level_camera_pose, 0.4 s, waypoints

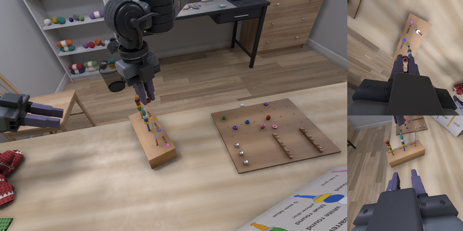R -360 321 348, 83 52 19, 22 0 -98, 30. L -110 317 401, 1 100 0, -78 0 -62, 16. Base. Camera 512, -7 70 71, 99 10 0
R410580337583552519522500402030 L473579350501600500422500438016 B500500500

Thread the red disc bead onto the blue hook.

L467580351500600500419500442000
